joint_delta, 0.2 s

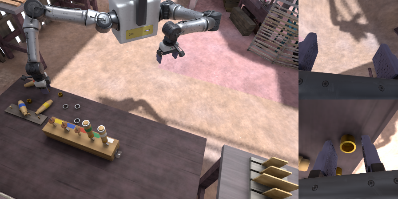R joints 50 116 -92 102 102 -50 -92, 164 -696 29, 0 0 -100, -96 29 0, 43. L joints 104 18 -85 103 105 -96 86, 449 2 277, 0 0 -100, 0 -100 0, 94. Torso joints 261. Base. Camera 1151 -518 983, -53 32 -79, 45 89 6

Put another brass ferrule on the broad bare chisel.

R498487484493495520504500 B500500500
